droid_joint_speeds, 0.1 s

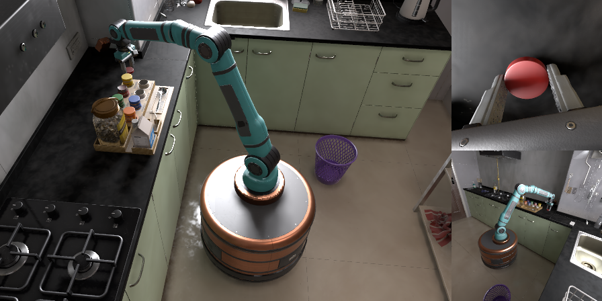R joints -66 23 82 0 74 -5, 398 750 836, 0 0 -100, -95 33 0, 49. Base. Camera -1121 21 1953, 68 9 -73, 15 -99 2

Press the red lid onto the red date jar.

[-0.05, -0.13, -0.22, -0.03, 0.29, 0.15, 0.67, 0.000, 0.000, 0.00]
